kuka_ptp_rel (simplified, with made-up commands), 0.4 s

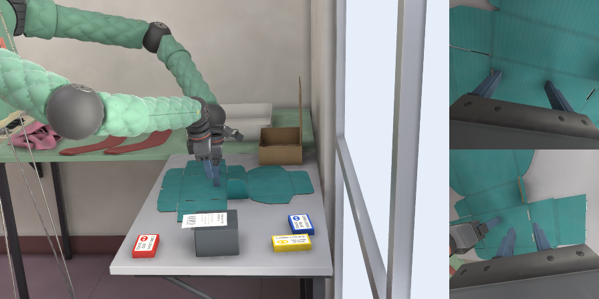R joints 73 39 -97 104 69 -61 69, 745 -66 102, 14 23 -96, 3 -97 -23, 36. L joints 75 32 -107 94 73 -66 68, 756 98 15, 2 0 -100, 2 -100 0, 90. Torso joints 798. Base. Camera 860 -1736 736, -4 95 -32, 100 2 -5

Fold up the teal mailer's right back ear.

R: PTP_REL {A1 -1.57, A2 1.28, A3 -3.35, A4 12.73, A5 -15.12, A6 -5.29, A7 15.38}
R: GRIP(49.6)
L: PTP_REL {A1 -1.22, A2 -1.05, A3 1.62, A4 -3.61, A5 14.69, A6 -7.39, A7 -7.56}
L: GRIP(90.0)
SET_base({forward 0.2, left 0.1, turn_left 0.05})
